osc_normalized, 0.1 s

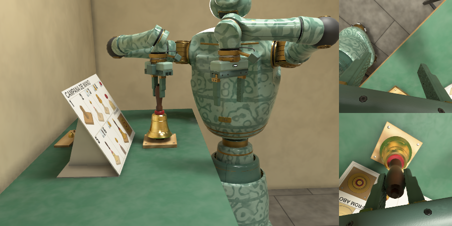R 434 -168 197, 1 -1 -100, 30 95 -1, 28. L 527 143 217, -1 0 -100, 87 -50 -1, 80. Base. Camera 1435 455 417, -84 -48 -24, -49 87 -2

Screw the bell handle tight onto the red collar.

[0.000, 0.000, 0.000, 0.000, 0.001, -0.311, 0.59, 0.000, 0.000, 0.000, 0.000, 0.000, 0.000, -0.46, 0.000, 0.000, 0.000]
